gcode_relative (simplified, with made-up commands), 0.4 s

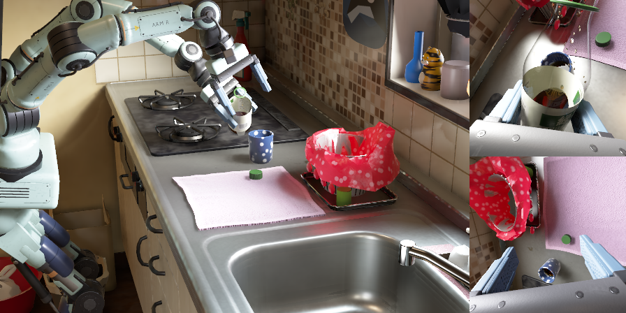R 480 -388 237, 44 -6 -90, -89 -16 -43, 94. L 538 -138 117, 56 -48 -68, -83 -30 -47, 66. Camera 11 -2014 706, 24 91 -34, 96 -26 -2

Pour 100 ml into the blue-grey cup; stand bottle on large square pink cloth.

T1 G91 G1 X-25.3 Y-74.5 Z21.9 A0.1 B0.0 C-7.5 S94.0
T2 G91 G1 X-41.0 Y-55.4 Z7.3 A-14.0 B4.1 C-3.0 S61.4
